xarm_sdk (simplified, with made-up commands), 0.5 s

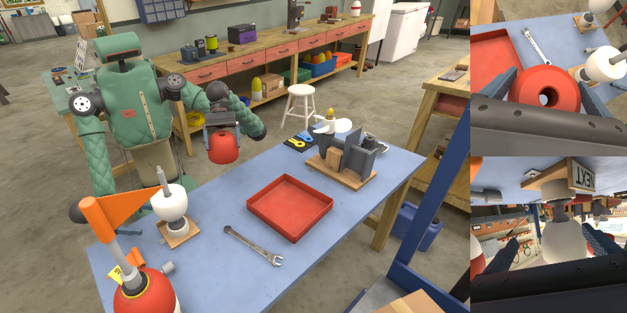R 863 -72 112, 41 88 -23, -91 40 -9, 110. L 806 267 275, 67 -23 -71, -29 -96 4, 104. Base. Camera 1565 40 776, -77 27 -57, 39 92 -9
right.set_servo_cartesian([862.7, -72.0, 111.6, -158.7, 75.4, -92.8])
right.set_gripper_position(850)
left.set_servo_cartesian([806.4, 267.3, 274.9, 176.5, -44.9, -14.2])
left.set_gripper_position(807)
base.move(0.0, 0.0, 0.0)

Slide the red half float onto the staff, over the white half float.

right.set_servo_cartesian([862.6, -72.0, 111.8, -158.9, 75.5, -93.0])
left.set_servo_cartesian([839.9, 172.3, 345.4, 177.5, -45.1, -21.7])
left.set_gripper_position(764)
